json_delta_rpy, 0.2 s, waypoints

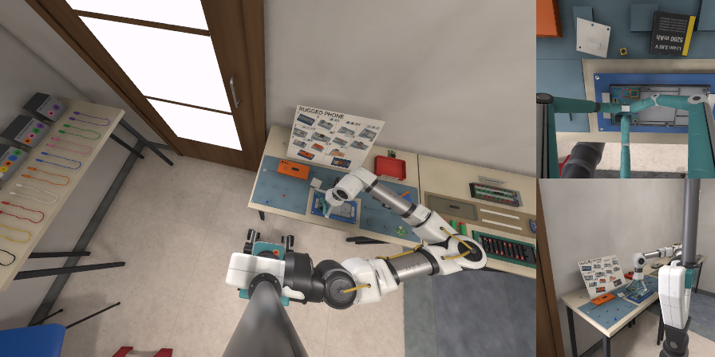R 375 -254 13, 0 3 -100, -57 -82 -3, 16, tips 0 -14 167, 12 7 168, -13 7 168. Base. Camera 120 -1 950, 36 6 -93, 15 -99 -1

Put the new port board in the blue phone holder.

{"arm": {"position": {"x": -0.1, "y": -1.2, "z": 7.8}, "thumb": {"thumb_x": 0.0, "thumb_y": -1.0, "thumb_z": 1.0}, "index": {"index_x": 0.1, "index_y": 0.0, "index_z": -0.1}, "middle": {"middle_x": -0.1, "middle_y": 0.0, "middle_z": -0.1}}, "base": {"forward": 0.0, "left": 0.1, "turn_left": 0.0}}
